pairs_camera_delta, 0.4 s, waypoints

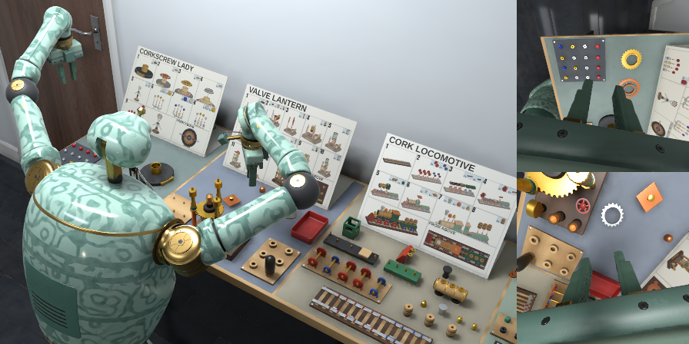R -20 18 1811, -3 80 60, -14 -60 79, 31. L -642 -318 2074, -3 80 60, 75 -38 54, 28. Base. Camera 1299, 2 -80 -60

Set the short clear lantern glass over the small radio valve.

R: position x=+123 y=+41 z=+103 rotation rx=+0.7 ry=-7.3 rz=-6.2 grip=+1 | L: position x=+0 y=+0 z=+0 | base forward=+0 left=+0 turn_left=+0.0
